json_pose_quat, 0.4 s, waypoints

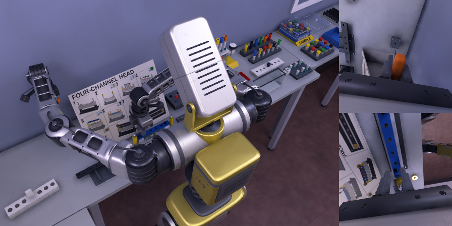R 350 66 144, 0 0 -100, -100 -3 0, 24. L 594 352 207, 0 0 -100, 100 3 0, 15. Base. Camera -383 428 1216, 54 -37 -76, -53 -84 3
{"right": {"position": [0.350, 0.066, 0.144], "rotation": [0.000, -0.719, 0.695, 0.000], "gripper": 0.024}, "left": {"position": [0.594, 0.352, 0.207], "rotation": [0.001, 0.697, 0.718, -0.001], "gripper": 0.015}, "base": [0.000, 0.000, 0.000]}

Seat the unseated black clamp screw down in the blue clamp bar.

{"right": {"position": [0.351, 0.067, 0.130], "rotation": [0.000, -0.719, 0.695, 0.002]}, "left": {"rotation": [0.002, 0.695, 0.719, -0.004], "gripper": 0.000}, "base": [-0.001, 0.000, 0.000]}
